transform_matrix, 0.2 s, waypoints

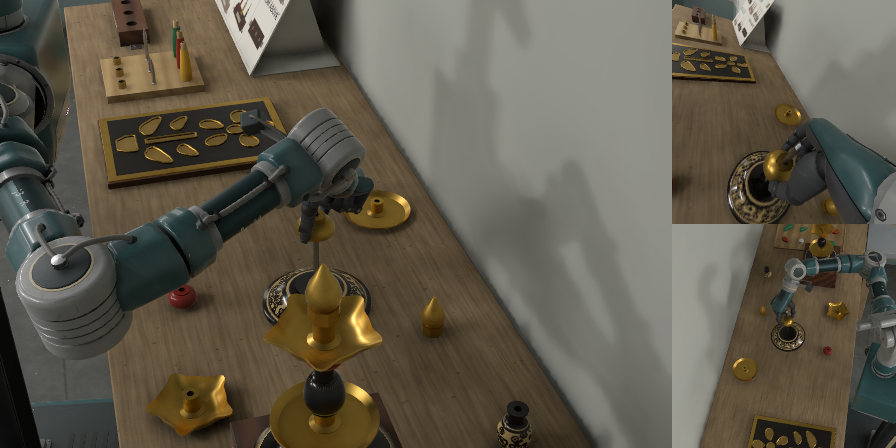R 464 -185 143, -23 13 -97, 49 87 0, 29, tips 13 16 124, 15 75 125, 7 45 63, -10 43 56, -22 42 51. Base. Camera 402 -1246 888, 7 81 -58, 100 -8 0
matrix: -0.839 0.494 -0.228 0.464 0.478 0.869 0.125 -0.185 0.260 -0.004 -0.966 0.143; gripper: 0.029; thumb: 0.013 0.016 0.124; index: 0.015 0.075 0.125; middle: 0.007 0.045 0.063; ring: -0.010 0.043 0.056; little: -0.022 0.042 0.051
base: 0.000 0.000 0.000

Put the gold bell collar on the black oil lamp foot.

matrix: -0.847 0.494 -0.197 0.463 0.484 0.869 0.100 -0.185 0.220 -0.011 -0.975 0.091; gripper: 0.015; thumb: 0.018 0.045 0.117; index: 0.018 0.050 0.119; ring: -0.011 0.042 0.056
